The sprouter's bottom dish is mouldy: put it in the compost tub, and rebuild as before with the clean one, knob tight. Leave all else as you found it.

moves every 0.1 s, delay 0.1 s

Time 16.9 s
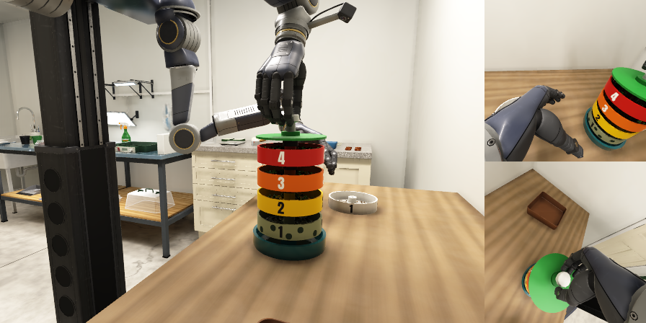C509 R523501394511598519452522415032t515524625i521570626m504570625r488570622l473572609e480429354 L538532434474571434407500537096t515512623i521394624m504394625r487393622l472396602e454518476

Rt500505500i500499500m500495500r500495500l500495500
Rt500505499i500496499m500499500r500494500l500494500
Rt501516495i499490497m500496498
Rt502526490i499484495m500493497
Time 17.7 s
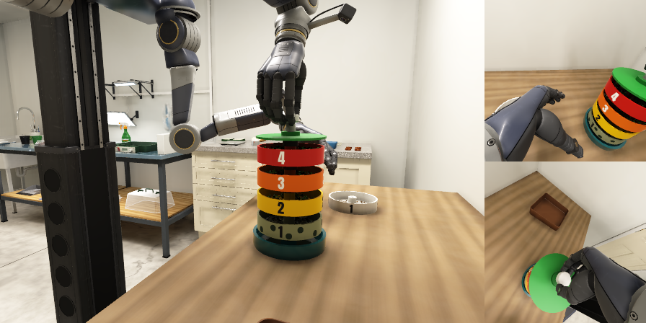C509 R523501394510598519459521411025t516528624i521568626m503568625r488562622l473564609e480429353 L539532434474571434407500537096t515512623i521394624m504394625r487393622l472396602e454518476

R500499501500449500500m501490497e491491486
R500499501500444500500t502529489e488490482
R500499502501443500500
R500499502501443500500e483495475
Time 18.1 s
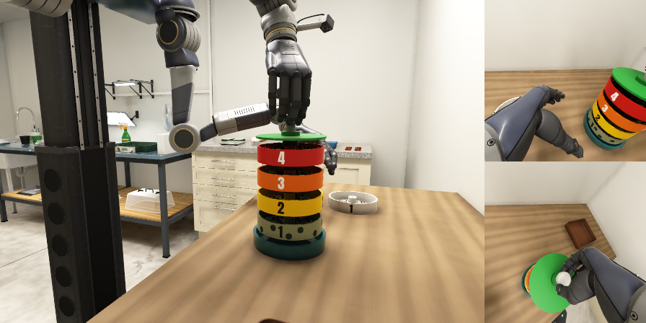C509 R523501395494598521527522406024t516529624i521568626m504568625r488561622l473563609e476424348 L538532434474571434407500537096t515512623i521394624m504394625r487393622l472396602e454518476

R499499502500442500500
R498499503500442500500e481503473
R498499503501443501500
R498499502501446501500e483512477
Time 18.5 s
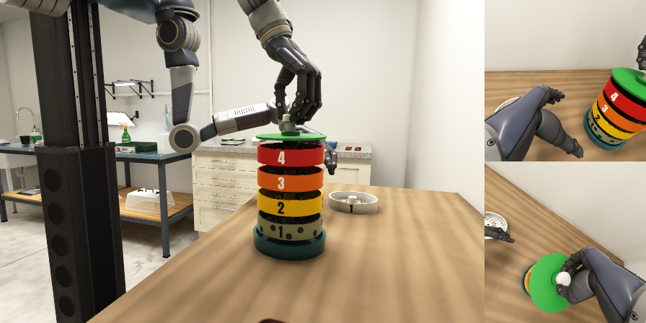C509 R523501395480598508590522461024t516529624i521568626m504568626r488561622l473563609e468424336 L538531434474571434407500537096t515512623i521394624m504394625r487393622l472396602e454518476

R497499502501449500500
R497499502500451500500e490519485
R497499502500452500500
R497499501500452500500
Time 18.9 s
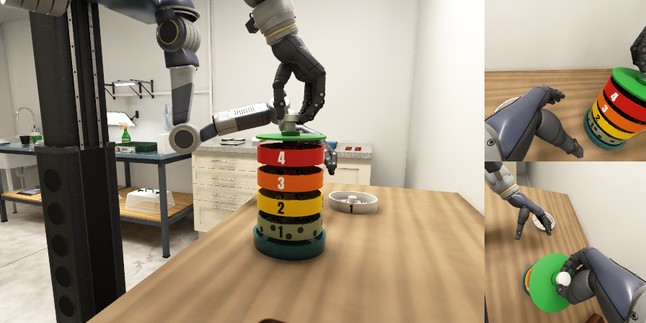C509 R522501395479597492590522537024t515529624i521567626m504568626r488561622l473563609e462430328 L538532433474571434407500537096t515512623i521394624m504394625r487393622l472396602e454518476

R497499501500451500500
R497499501499449500500e510531507
R496499500499446500500
R496499500499443501500
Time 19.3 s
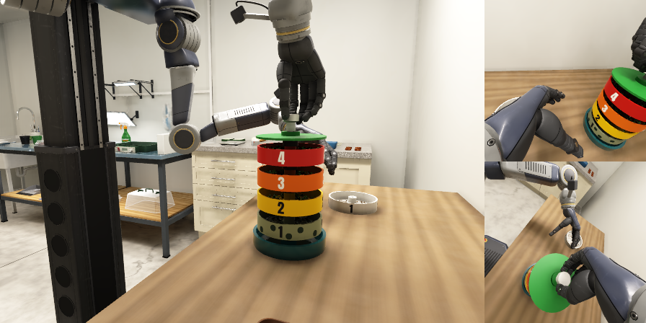C509 R522501395491598480541522588024t516529624i521567626m504568626r488561622l473563609e463443327 L538532433474571434407500537096t515512623i521394624m504394625r487393622l472396602e454518476

R497499500499442500500e523506525
R497499499500442500500
R497499499499442500500e520492527
R497499498499443500500e520486528
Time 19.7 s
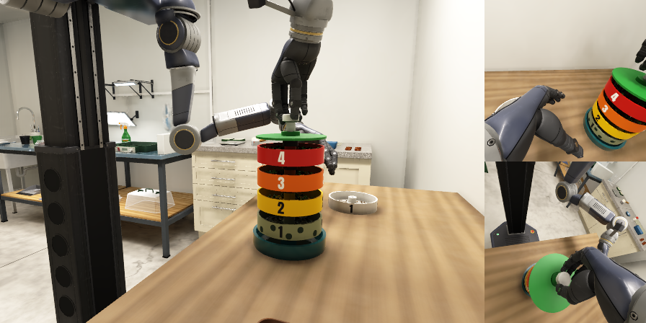C509 R522501394509598480459522589024t516528624i521567626m504568626r488561622l473563609e471448336 L539532433474571434407500537096t515512623i521394624m504394625r487393622l472396602e454519476

R498499498499443500500
R498499498499444499500e515493525
R499499499499454499500
R499499499499467499500
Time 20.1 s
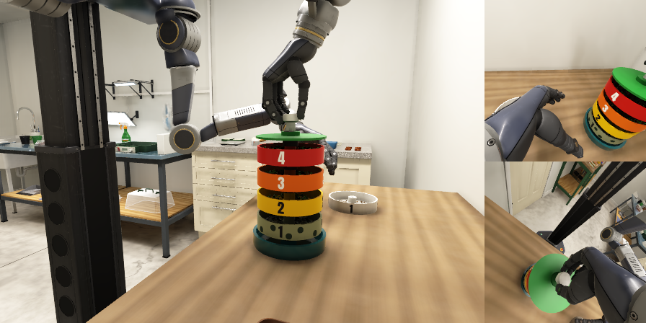C509 R522501394521598495406522527024t516528624i521567626m504567626r488561622l473563609e478444347 L539532434474571434407500537096t515512623i521394624m504394625r487393622l472396602e454518476

R498499499499482499500
hold
hold
R499499500499501499500t500522492i500486496m500493497
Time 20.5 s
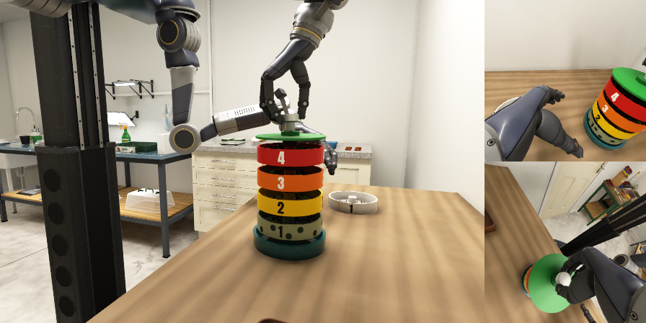C509 R522500394521598501402521496024t516528624i521567626m504567626r488561622l473563609e480443350 L539532434474571434407500537096t515512623i521394624m504394625r487393622l472396602e454518476

R498499500499502499500t500508498i500495499m500497499
R498499500499503499500t500499500i500501500m500501500r500501500l500501500
R498499500499505499500t500498500i499502500m500503500r500503500l500503500
R498499500499514499500t500498500i499504500m500504500r500504500l500504500e498500496
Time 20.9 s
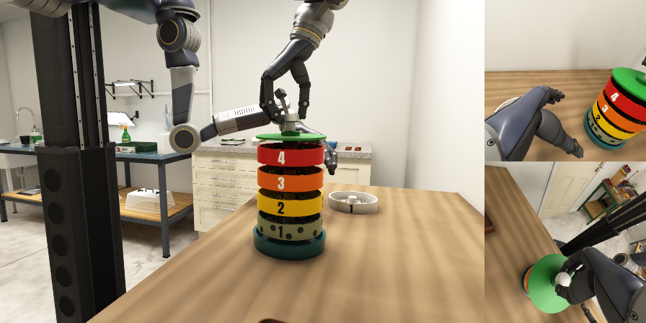C509 R522500394521598500402521498026t516526625i521567626m504567626r488561622l473563609e480443350 L538532434474571434407500537096t515512623i521394624m504394625r487393622l472396602e454518476

R499500500500526499500t500497500i500504500m500505500r500505500l500505500
R499500501500540499500t499494500i500505500m500504500r500510500l500511500e492503485
R499500501500551499500t499495500i501503500r500509500l500509500
R499499501500556499500t499497500e485504475
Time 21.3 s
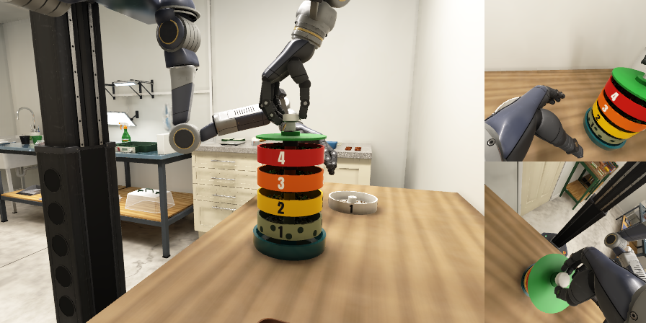C509 R522501395520598492409522535035t516522625i521572626m504573626r488568622l472569609e478444346 L538532434474571434407500537096t515512623i521394624m504394625r487393622l472396602e454518476

R499499501500557499500t499500500
R499499501500557499500e481502474
R500499502500557500500e479498475
R500499502500557500500i500499500e481491478
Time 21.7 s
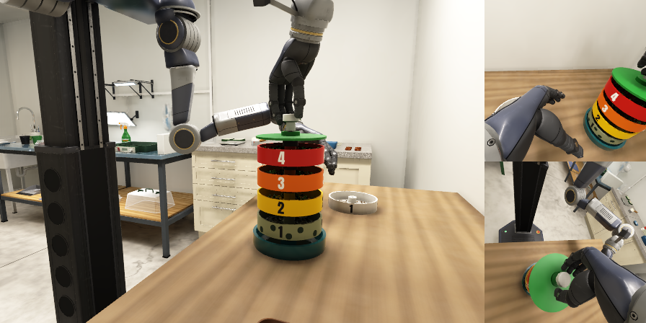C509 R522500394508597478468523592039t515520625i521574626m504573626r488574622l472576609e470446335 L538532433474571434407500537096t515512623i521394624m504394625r487393622l472396602e454518476

R501500501500556499500
R501500500501554499500e486483487
R501499501501551500500
R500499501500549500500
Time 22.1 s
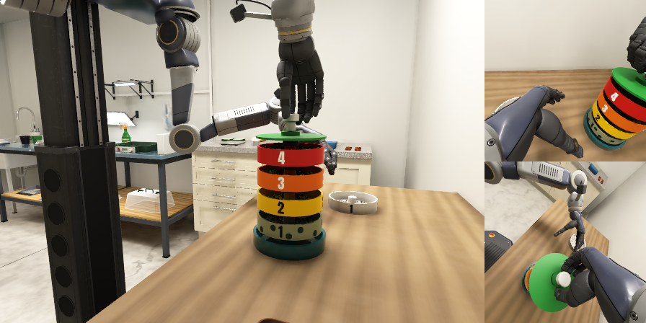C509 R522500395489597480548523585039t515520625i521573626m504573626r488574622l472576609e463440327 L538531433474571434407500537096t515512623i521394624m504394625r487393622l472396602e454518476

R500499500500548500500e500475504
R500500500501548500500
R500500500500549500500e509492510
R500499499500550500500
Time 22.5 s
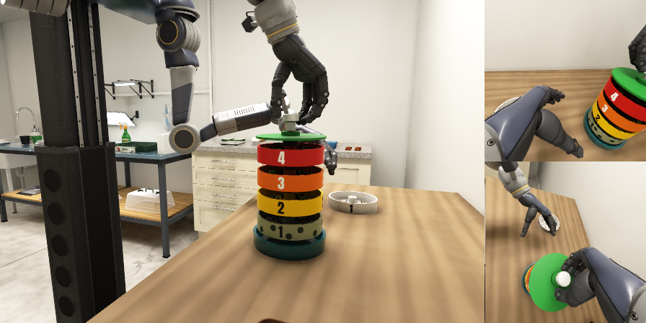C509 R522500395479597493593523530038t515520625i521573626m504573626r488574622l472576609e463430328 L538532434474571434407500537096t515512623i521394624m504394625r487393622l472396602e454518476

R500499499500553499500
R500500498500556499500
R500500498500557500500e520497526
R499500498500557500500
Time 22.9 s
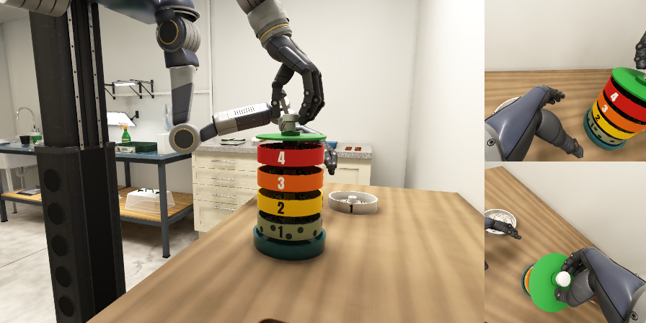C509 R523500395481598510586522454038t515520625i521573626m504573626r488574622l472576609e469429336 L538532433474571434407500537096t515512623i521394624m504394625r487393622l472396602e454518476

R498499499500557500500e518498528
R497499499500557500500
R497499499500557500500e513505522
R496500499500555500500
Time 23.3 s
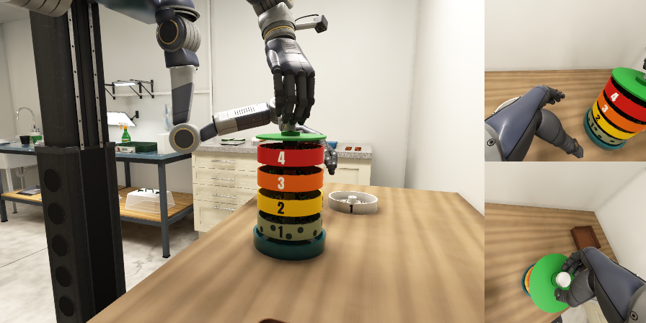C509 R523500395496598521520522405038t515520625i521573626m504573626r488574622l472576609e477428347 L538532434474571434407500537096t515512623i521394624m504394625r487393622l472396602e454518476

R497500499500545500500e507502514
R497500499500532500500e503491511
R498499499500517499500
hold
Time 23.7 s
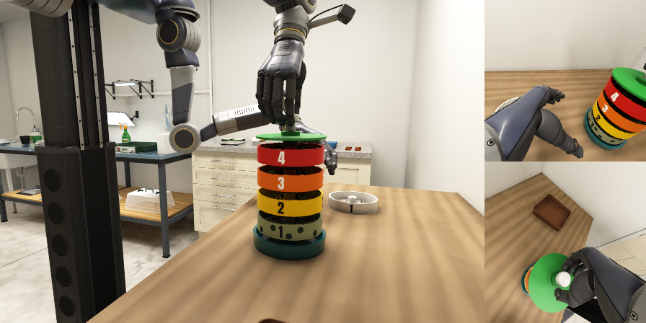C509 R523501394510598519455522413038t515520625i521573626m504573626r488574622l472576609e480428354 L539532434474571434407500537096t515512623i521394624m504394625r487393622l472396602e454518476

hold
hold
Rt500506500i500494500m500495500r500495500l500496500
hold
Rt500506500i500494500m500494500r500495500l500496500
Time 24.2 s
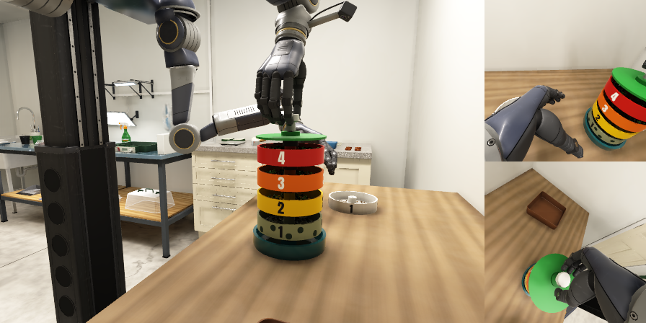C509 R523500394512597519451522415037t515521625i521572626m504573626r488573622l472575609e480428354 L538532434474571434407500537096t515512623i521394624m504394625r487393622l472396602e454518476

Rt500505500i500498500m500494500r500495500l500495500
Rt500500499m500497500r500495500l500495500
Rt501512497i499492498m500497499r500493500l500493500
Rt502523493i499486496m500495497
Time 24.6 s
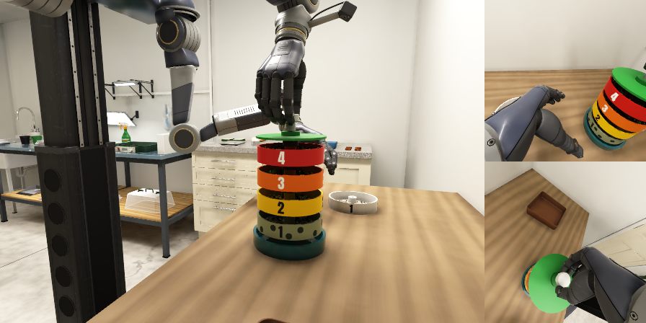C509 R523500394511598519452522415028t515525625i521568626m504568626r488566622l472569609e480428354 L538532434474571434407500537096t515512623i521394624m504394625r487393622l472396602e454518476

Rt502523493r500497500
R499499501500493500500t502522493i500486496m501493497l500498500
R499499500500482500500t502522493r500499500e498494499
R500499500500468500500i499485496
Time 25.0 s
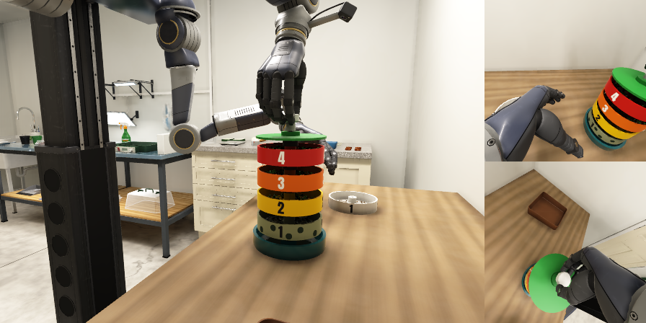C509 R523500394510598519455522413025t515528624i521567626m504568625r488561622l472564609e480428354 L539532434474571434407500537096t515512623i521394624m504394625r487393622l472396602e454518476

R501499501500454500500t502523493e492491488
R501499501501445500500t502523492i499484495e489490483
R501499501501443500500t502524492m500492498
R500500502500443500500i499483495e485494477
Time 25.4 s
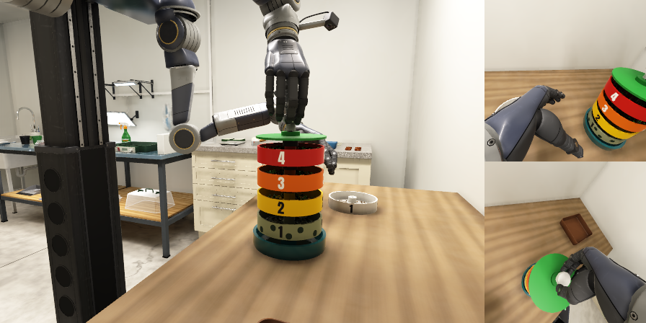C509 R523500395496598522517522404025t515528624i521568626m504568625r488561622l472563609e476423349 L538532434474571434407500537096t515512623i521394624m504394625r487393622l472396602e454518476

R500500502500443500500t502525491
R499499503500443500500t502526491m500491497e482501474
R499499503500443500500i499483495e481504474
R498500503500444501500t502528490i500481494
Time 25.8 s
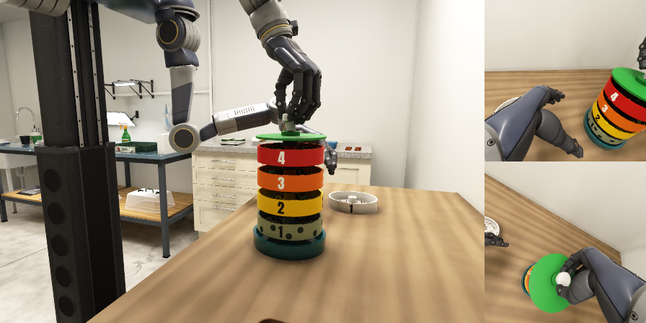C509 R523500395481598511585522451025t515528624i521567626m504568626r488561622l472563609e469422338 L538532434474571434407500537096t515512623i521394624m504394625r487393622l472396602e454518476

R498500502501447501500t503529489e485515478
R497500502501450500500
R497499502500451500500
R497499502500452500500e497524492
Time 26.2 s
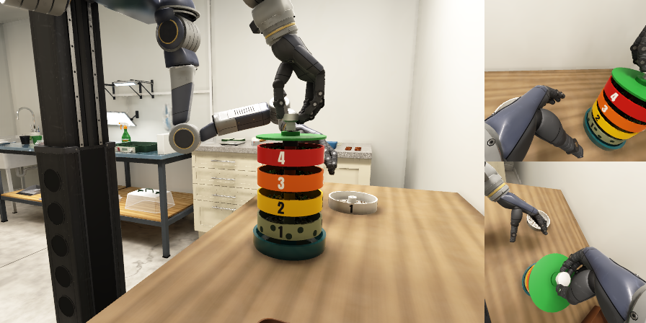C509 R522500395479597494593522528024t515528624i522567626m503567625r488561622l472563609e463428329 L538531433474571434407500537096t515512623i521394624m504394625r487393622l472396602e454518476

R497500502500451500500
R497499501499450500500e508537503
R497499501499448500500
R496500500500445501500
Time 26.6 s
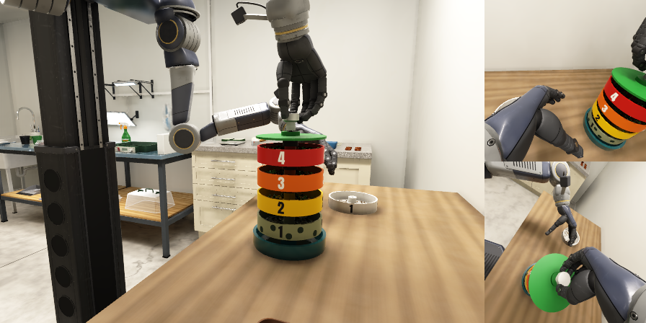C509 R522500395489597481550523584024t515528624i522567626m503567625r488561622l472563609e463441327 L538531433474571434407500537096t515512623i521394624m504394625r487393622l472396602e454518476

R496500500499443500500e520509521
R497500500499442500500e523502526
R497500499499442500500e523496528
R497500499499442500500e521490528
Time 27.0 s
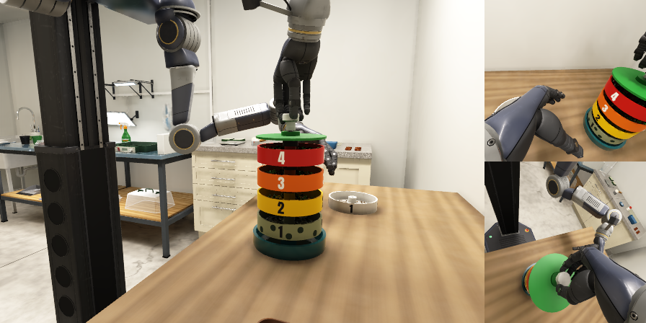C509 R522500395507597479470522593024t515528624i522567626m503567625r488561622l472563609e470447335 L538532433474571434407500537096t515512623i521394624m504394625r487393622l472396602e454518476

R497500498499442500500
R498499498499442500500e517493527
R499499498499449500500
R499500499499460499500
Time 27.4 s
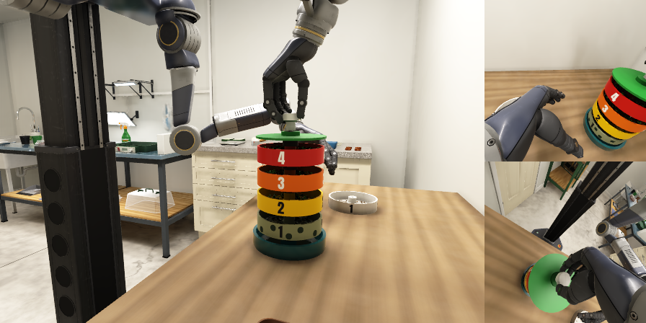C509 R522500394520598492409522536024t516528624i522567626m503567625r488561622l472563609e478444346 L539531434474571434407500537096t515512623i521394624m504394625r487393622l472396602e454519476

R498500499499475499500
R498499499499489499500
hold
hold
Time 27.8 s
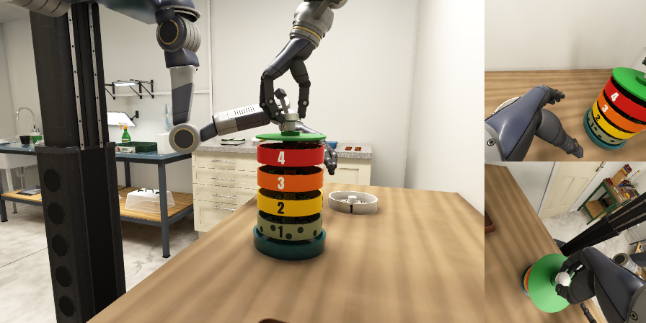C509 R522500394522598501402522497024t516528624i523567626m503566625r488561622l472563609e480443350 L538532434474571434407500537096t515512623i521394624m504394625r487393622l472396602e454518476

hold
R498500500499501499500t500516496i498490498m501496499
R498500500499502499500t500501500i500500501m500499500e501497501
R498500500499503499500t500499500i500502500m500502500r500502500l500502500e500497501
R499500500499505499500t500498500i501503500m500503500r500503500l500503500e500499500
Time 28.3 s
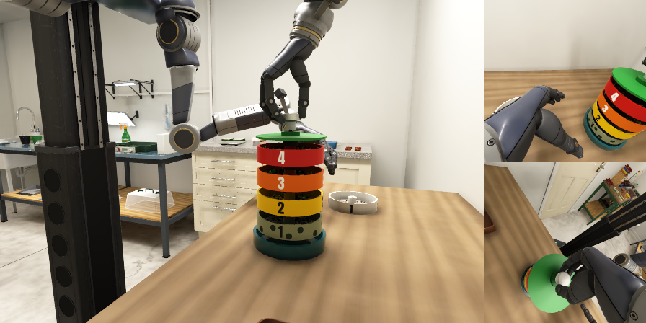C509 R522500394522598501402522497026t516527625i522567626m504567625r488561622l472563609e480442350 L538531434474571434407500537096t515512623i521394624m504394625r487393622l472396602e454518476

R499499500500514499500t500498499i500504499m500504500r500505500l500505500
R499499500500526499500t500494499i500506499m500506500r500511500l500511500
R499500500500540500500i499504500m500504500r500511500l500510500e493504486
R499500501500551500500t499497500i499502500r500508500
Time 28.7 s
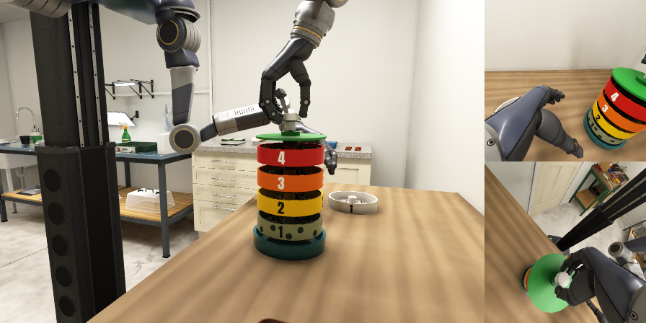C509 R522500395522597495404522519033t516523624i523571626m503571625r488566622l472569609e479443348 L538532434474571434407500537096t515512623i521394624m504394625r487393622l472396602e454518476

R499499501500556499500i499500500e485504475
R499499502500557499500
R499499502500557500500e482501475
R500500501500557500500
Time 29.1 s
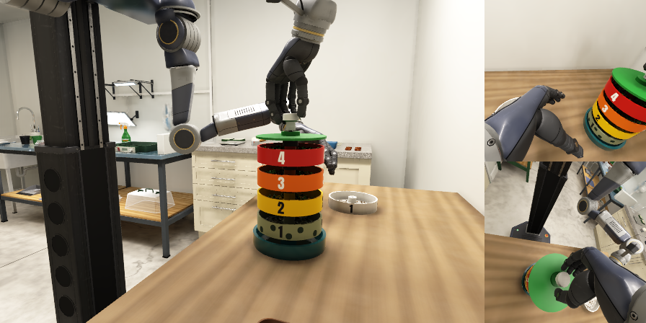C509 R522500395512597480449523583039t515520624i522573626m504573625r488574622l472576609e473445338 L538531434474571434407500537096t515512623i521394624m504394625r487393622l472396602e454518476

R501499501500557499500e481492478
R501499501500556499500
R500499501500553500500e487482488
R500500500501551500500
